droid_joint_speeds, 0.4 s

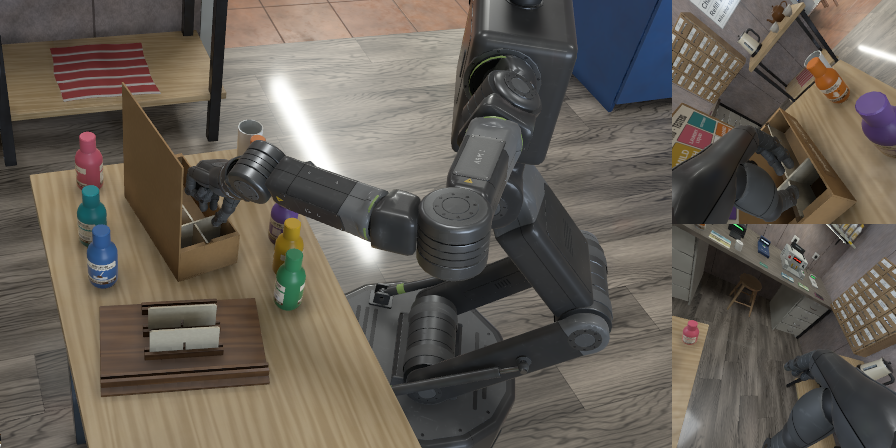R joints 118 19 -79 85 -102 96 -115, 517 -31 382, 0 0 -100, 100 0 0, 96, tips 15 -12 123, 21 106 124, 4 106 125, -13 107 122, -28 104 102. L joints 111 82 -118 108 110 -40 -45, 452 345 99, 19 1 -98, -56 83 -9, 20, tips 16 -30 124, 24 -64 125, 6 -64 125, -10 -40 62, -21 -39 56. Torso joints 272. Base. Camera 238 1414 1117, 1 -73 -68, -98 -14 14

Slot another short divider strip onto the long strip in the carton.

[0.00, 0.00, 0.00, -0.01, 0.00, 0.00, -0.01, 0.00, 0.000, 0.000, 0.000, 0.000, 0.000, 0.000, 0.000, 0.000, 0.000, 0.000, 0.000, 0.000, 0.000, 0.000, 0.000, 0.01, 0.29, 0.19, -0.39, 0.48, -0.63, -0.92, 0.79, 0.000, 0.000, 0.000, 0.000, 0.000, 0.000, 0.000, 0.000, 0.000, 0.000, -0.002, 0.004, -0.001, 0.000, 0.007, 0.000, 0.000, 0.000, 0.000]
